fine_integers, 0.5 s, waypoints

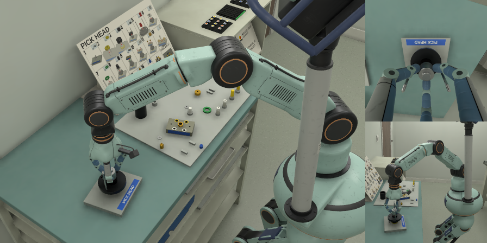R 371 504 109, 0 0 -100, 13 99 0, 30, tips 0 -23 147, 21 12 147, -19 12 146. Base. Camera -285 889 1041, 49 -52 -70, -72 -69 1
37066,50373,10907,-1973,-31344,-76,3022,0,-2272,14654,2064,1215,14672,-1924,1199,14629,0,0,0

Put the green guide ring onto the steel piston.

37074,50369,12504,-1975,-31341,-68,3187,0,-2282,14612,2074,1205,14631,-1938,1226,14596,9,-17,0
